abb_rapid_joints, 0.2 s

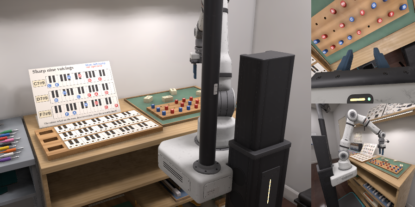R joints 29 12 113 0 53 -5, 459 -222 208, 4 -3 -100, -41 -91 1, 50. Torso joints 495. Base. Camera -757 701 586, 83 -45 -33, -48 -88 -2
MoveAbsJ [29.0,11.7,112.7,-0.4,52.6,-4.8], vmax, fine, tool0;
g_MoveTo 49.9;
Set_torso [494.7];
Set_base [0.0,0.0,0.0];

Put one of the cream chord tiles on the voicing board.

MoveAbsJ [23.8,16.2,108.7,-0.7,51.5,5.2], vmax, fine, tool0;
Set_base [0.0,-0.1,0.0];
